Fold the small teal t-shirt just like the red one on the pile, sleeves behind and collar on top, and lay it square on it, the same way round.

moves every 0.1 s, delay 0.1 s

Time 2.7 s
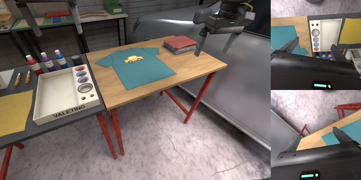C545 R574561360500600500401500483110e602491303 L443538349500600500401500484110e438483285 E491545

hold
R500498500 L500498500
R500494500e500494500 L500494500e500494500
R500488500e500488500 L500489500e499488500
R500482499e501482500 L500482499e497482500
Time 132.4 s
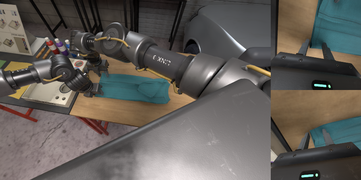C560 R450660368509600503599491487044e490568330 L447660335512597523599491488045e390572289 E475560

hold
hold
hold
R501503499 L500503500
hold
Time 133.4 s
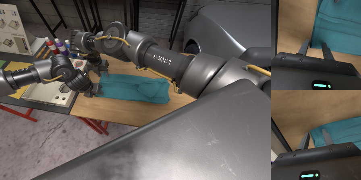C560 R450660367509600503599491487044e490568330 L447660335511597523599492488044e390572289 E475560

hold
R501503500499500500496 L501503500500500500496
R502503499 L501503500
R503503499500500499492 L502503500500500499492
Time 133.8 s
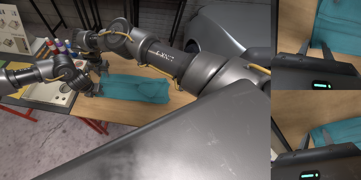C560 R450660367507600502599493487044e492567332 L447660335510597524599493488043e391572289 E475560

L502503500
R503503500500500499496 L502503500499500499495
R503503500 L503503499
R503503500500500499496 L502503499499500499496
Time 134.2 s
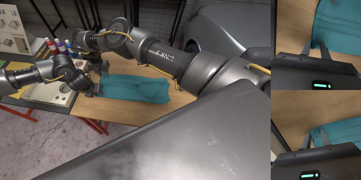C560 R451660367508600503599492487032e492566333 L448660335511597523599492488031e391572289 E475560

R503503500499500498500 L503503499500500499500
R503503500499500498495 L503503500500500499496
R503503500500500498500 L503503499500501498500
R503503500500500498496 L503503500499501498496
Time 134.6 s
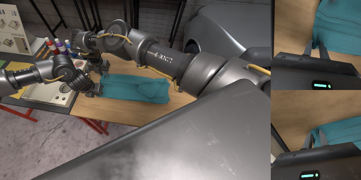C560 R453660367511599502599490487023e491567331 L449660335513596523599490488024e391573289 E475560

R503503500500500498500 L503503499499500497500
R503504500500500497496 L503503499499500497496
R504503500500500497500 L502503499499500497500
R503503500499500496495 L502503499499500497495
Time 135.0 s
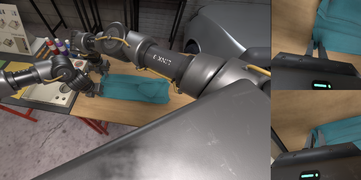C560 R453660367513599502598487487016e489568329 L450660334516596523598486487016e390573288 E475560

R504503500499500496500 L503503499499500496500
L503503500499500496500
R502503500
hold
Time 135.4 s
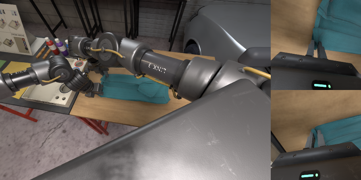C560 R455660367518598501598482488012e487571325 L450660335520595522598482488012e388574287 E475560

hold
R502503500500500500494e497513490 L502504500500500499494
R502503500500500499494 L502504500500500499494
R501503499500500499494 L502504500500500499494
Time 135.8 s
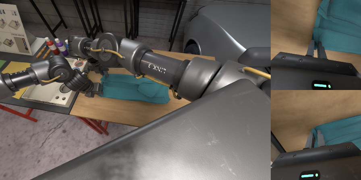C560 R454661367518598501598483488010e485574323 L450660334521595522598482488012e388574287 E475560

hold
hold
hold
R501503500500500500490 L501503500499500500490
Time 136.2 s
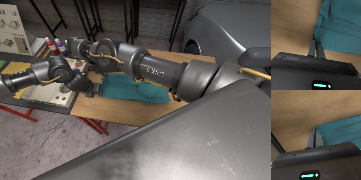C560 R454661366518598502598482487005e485574322 L451660335521595522597481488006e388575286 E475560

hold
hold
hold
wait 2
R502499501500500501500e502497505 L501499499500501501500
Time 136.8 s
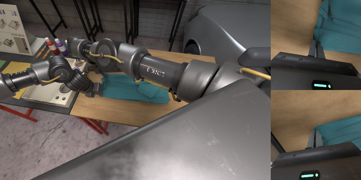C560 R454661366518598502598482488004e485574322 L451660335521595522597481488005e388575287 E475560

R503495501e505491510 L503495499500501502500
R505491501500500501500e513484519 L504490499500500503500
R507487500501500502500e521481530 L505487500501500504500
R506483500501500503500e530478537 L506485500501500504500
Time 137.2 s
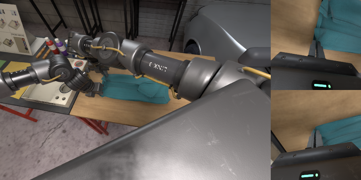C560 R456659366517598502598483488004e487571325 L452658334520596522598483487004e389573287 E475560

R507480500501500504500e536476540 L508484499500500505500
R509480499501500505500e539476539 L510482498500500505500
R511478499501500506500e542475534 L512480498501500506500
R513480498500500506500e538476527 L513480498501500506500
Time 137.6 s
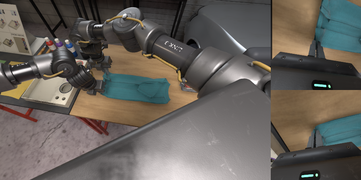C560 R458652366512599504598488487004e501562340 L454652334514596523599489487004e393568291 E475560

R512483498500500505500e531479520 L513483498500500505500
R511488498500500504500e524485514 L510488499500500504500e518483511
R506494498 L506494499e510487506
hold
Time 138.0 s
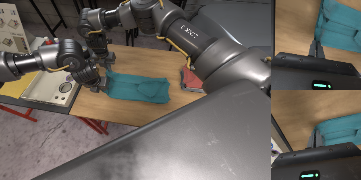C560 R463644366505600505599496487004e515552350 L459644333507597524599496487004e401559296 E475560

hold
R499500500
hold
hold
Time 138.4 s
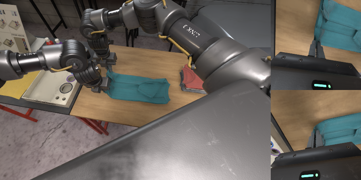C560 R463645365505600504599496487004e515553350 L460645333507597524599496487004e401560296 E475560

hold
R504497499500500501500 L504497499500500501500
R509493499e513491506 L509493498
R517488498e519482509 L517488498e516485508
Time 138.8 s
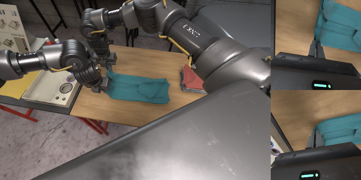C560 R464644365504600505599496487004e517552351 L461644333506597524599497487004e403559297 E475560

R522485497500500501500e523477509 L521485498500500501500e521476509
R525485497e527475510 L524485498e525477511
R526487496500500501500 L525487496500500501500
R526490496500500501500 L525490497500500501500e528479508
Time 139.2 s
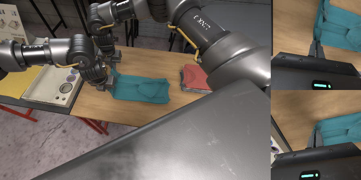C560 R472639364503600505599498487004e526543354 L468639332505597524599498487004e411552301 E475560

R526492497 L525491497500500501500
R526494497 L525493497
R526494497500500501500 L527494496500500501500
R526495496 L526496497
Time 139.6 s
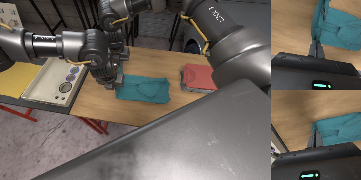C560 R482634363502600505599499488004e538540357 L478634331504597524599499487004e422545303 E475560

R527496496 L527496497
R528497497e528494504 L528497496
R527498497499500501500e527495503 L527498496500500501500
R523499497 L523499497
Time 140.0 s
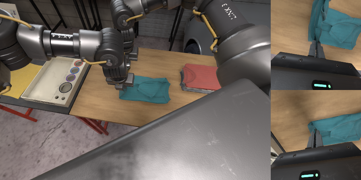C560 R492633362501600505599500487004e546539359 L488633330504597524599499487004e430545304 E475560

R518500497 L517499497
R510500498 L509499498
hold
R499499500 L500500500
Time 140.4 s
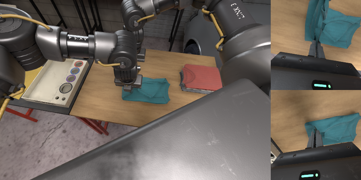C560 R499634361500600504599501487004e553539359 L495634328503597524599500487004e437546305 E475560

hold
hold
L500500500
hold
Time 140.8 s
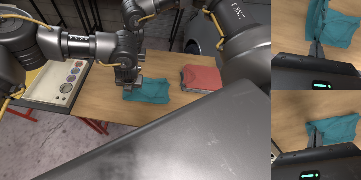C560 R499634361500600504599500487004e554539359 L495634329503597524599500487004e437546305 E475560

R499500500
R498500500 L498500500 B500500499
R498500500 B500500497
R498500500 L498500500500499500500 B500500494
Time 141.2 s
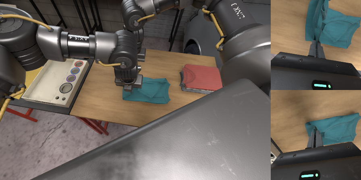C560 R499634361500600504599500487004e554539359 L495634329503597524599500487004e437546305 E475560

R498500499501499500500 L498500499 B500500492
R496500499 L497500499 B500500491
R494500499500498500500 L495500499500499501500 B500500489
R491499500 L493499499500498501500 B500500487
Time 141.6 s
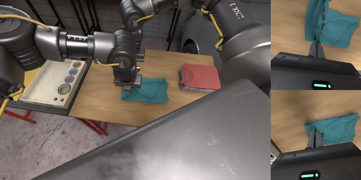C560 R498634361500600505599500488004e552539359 L494634329503597524599500488004e436546305 E475560

R489500499500498500500 L492499499500498500500 B500500486
R488500499500498501500 L491500498500497500500 B500500485
R487500498500497500500 L489500498500497500500 B500500483
R485499499500497500500 L488500498500497500500 B500500481
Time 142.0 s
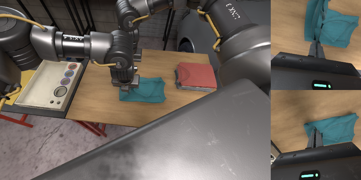C560 R494634360500600505600500491004e549539359 L491634328502597524600500492004e434546305 E475560

R484500498500496500500 L488500498500497500500 B500500480
R482500498500496501500 L487500497500496500500 B500500479
R481500497500496501500 L485500497500496501500 B500500478
R480500497501496500500 L484500497500496501500 B500500477
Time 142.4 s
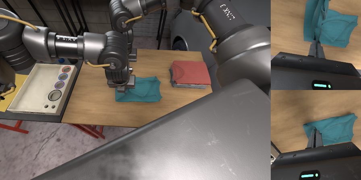C560 R487634360500600505600501497004e543539358 L486634327501597524600500496004e430546305 E475560

R479500496501496500500 L484500496500496500500 B500500477
R477500495500495500500 L483500495500495500500 B500500476
R476499495500495500500 L482500495500495500500 B500500475
R476499495500495500500 L482500495500495500500 B500500474
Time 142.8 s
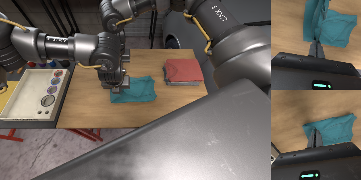C560 R478634358500600505600500503004e534540356 L479634326499597524600500502004e424546304 E475560

R477500495500495501500e478499493 L482500495500495500500 B500500474
R476500494500495501500e477498492 L482500494500495501500 B500500475
R475499493500495500500 L481500494500495501500 B500500475
R475499492500495500500 L481499493500495500500 B500500474
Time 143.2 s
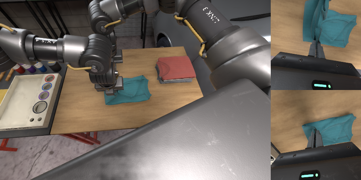C560 R469634356499600505600501510004e525539353 L472634324497597524600501509004e419545303 E475560

R476500492500495500500 L481500493500495500500 B500500474
R476500492500495501500 L482500493500494500500 B500500475
R476500492500495500500 L482500492499495500500 B500500476
R476500491500495500500 L482499492499495500500 B500500476
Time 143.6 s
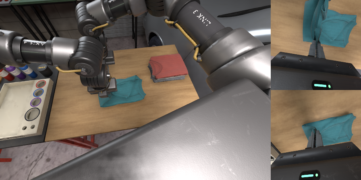C560 R461634353499600505599500516004e517540350 L466634321496597524599500515004e413545301 E475560

R477500490500495500500 L483500492500495500500 B500500477
R478500491501495501500 L483500492500495501500 B500500478
R479500491501495501500 L484500492500495500500 B500500479
R479500491500495500500 L485499492500495500500 B500500480
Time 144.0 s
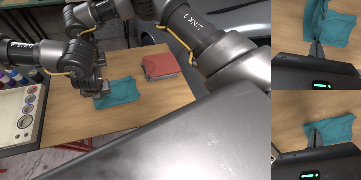C560 R451634349498600505597500523004e508541345 L458634318494597523597501523004e407545300 E475560

R481500491500496500500 L486500492500496500500 B500500481
R481500491500496500500 L486500492500496501500 B500500483
R483499491500496500500 L487500492500496501500 B500500484
R484499491500496500500 L488500492500496500500 B500500486
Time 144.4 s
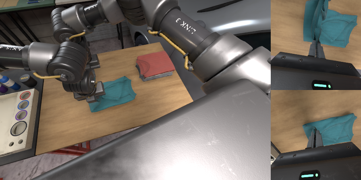C560 R443634346498600505596500529004e501542340 L453634315492597523596501529004e403545298 E475560

R486500492500497500500 L489500493500497500500 B500500487
R487500493500497501500 L490500494500497500500 B500500489
R488500494500497501500 L491500495500497500500 B500500491
R490500494 L493500495499497500500 B500500493
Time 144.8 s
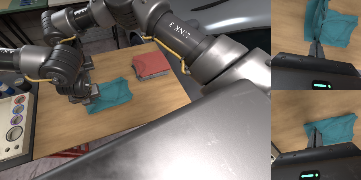C560 R438634343498600505594500533004e496542337 L449634313492597523595500533004e399545296 E475560

R491500494500498500500 L494500495 B500500494
R493500495 L495500496500499500500 B500500496
R495499497500498500500 L496500497500499500500
R496500498 L496500498500498500500
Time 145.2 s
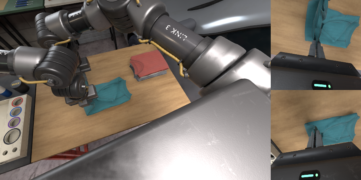C560 R434634341498600504593501536004e493542334 L446634311491597523594500535004e397545294 E475560

R497500498 L497500498
R498500498
R498500499 L499499499
hold
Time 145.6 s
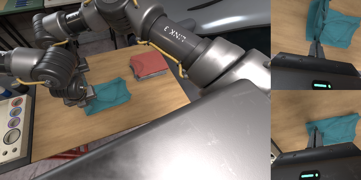C560 R433634340498600504593501537004e492543333 L445634310491597522593500537004e396545294 E475560

R500500500
hold
hold
L501500500
hold
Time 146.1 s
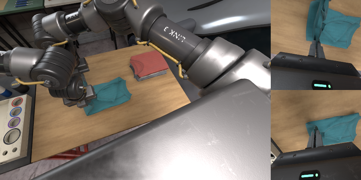C560 R433634340498600504593501537004e492543333 L445634310491597522593500537004e396545294 E475560

hold
R505500502 L505500502
R511501504 L511501504e513494506
R519503507 L518503507e523489510
R524505509 L524504509e530486512
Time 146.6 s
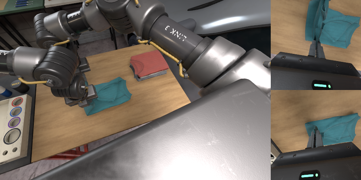C560 R435634341498600505593500537004e494542335 L447634311491597522593500537004e399544295 E475560

R526506510 L526506510e533487512
R525507509 L525507510e532488510
R524507509 L524507510e532492509
R523508509500500499500 L524508510e529498508
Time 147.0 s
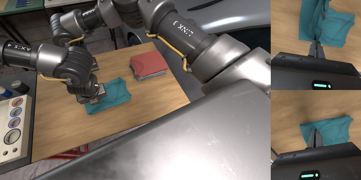C560 R444637344497600505593501537004e501543341 L456637314491597522593501537004e410539299 E475560

R524509510 L524509509e525504507
R524510509 L523510509
R523511509 L523511509
R522511509 L523512509
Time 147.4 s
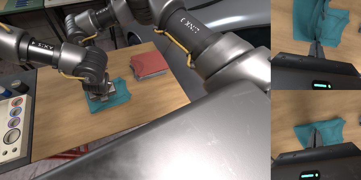C560 R454640348498600505593500537004e511544348 L466640319491597522593500537004e423541303 E475560

R522513509 L522513508e520519505
R522515509 L521514508
R521517508 L521516508
R520517508 L519517508
